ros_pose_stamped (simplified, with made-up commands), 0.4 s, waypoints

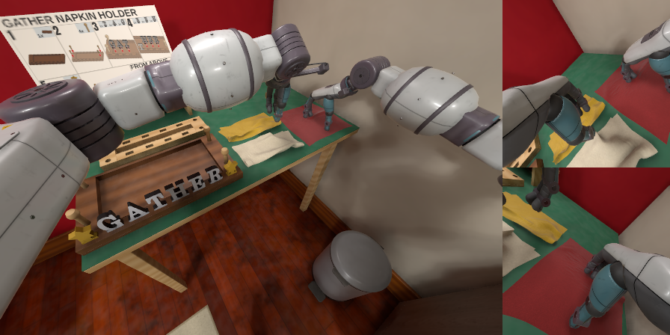R 848 -440 21, 2 2 -100, 94 34 2, 91, tips 23 -8 153, 29 107 157, 6 100 155. L 809 -239 102, 0 0 -100, -100 10 0, 36, tips 21 -30 153, 30 -86 155, 5 -86 154. Base. Camera 257 -18 458, 65 -15 -75, -23 -97 0
right_pose: {position: {x: 0.8476, y: -0.4403, z: 0.0205}, orientation: {x: 0.573, y: 0.819, z: 0.012, w: 0.002}}
right_gripper: {position: 0.0911}
right_thumb: {thumb_x: 0.0226, thumb_y: -0.0082, thumb_z: 0.1530}
right_index: {index_x: 0.0295, index_y: 0.1069, index_z: 0.1570}
right_middle: {middle_x: 0.0060, middle_y: 0.0997, middle_z: 0.1547}
left_pose: {position: {x: 0.8086, y: -0.2390, z: 0.1018}, orientation: {x: 0.672, y: -0.740, z: 0.000, w: 0.001}}
left_gripper: {position: 0.0360}
left_thumb: {thumb_x: 0.0212, thumb_y: -0.0296, thumb_z: 0.1532}
left_index: {index_x: 0.0297, index_y: -0.0862, index_z: 0.1546}
left_middle: {middle_x: 0.0055, middle_y: -0.0858, middle_z: 0.1542}
base: {forward: 0.0000, left: 0.0000, turn_left: 0.000}

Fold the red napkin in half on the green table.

right_pose: {position: {x: 0.8465, y: -0.4411, z: 0.0182}, orientation: {x: 0.573, y: 0.819, z: 0.007, w: 0.000}}
right_gripper: {position: 0.0855}
right_thumb: {thumb_x: 0.0228, thumb_y: -0.0081, thumb_z: 0.1530}
right_index: {index_x: 0.0305, index_y: 0.1016, index_z: 0.1570}
right_middle: {middle_x: 0.0060, middle_y: 0.0932, middle_z: 0.1547}
left_pose: {position: {x: 0.8088, y: -0.2393, z: 0.1015}, orientation: {x: 0.672, y: -0.740, z: 0.000, w: 0.001}}
left_gripper: {position: 0.0361}
left_thumb: {thumb_x: 0.0215, thumb_y: -0.0296, thumb_z: 0.1534}
left_index: {index_x: 0.0297, index_y: -0.0865, index_z: 0.1554}
left_middle: {middle_x: 0.0055, middle_y: -0.0858, middle_z: 0.1545}
base: {forward: -0.0001, left: 0.0001, turn_left: 0.000}
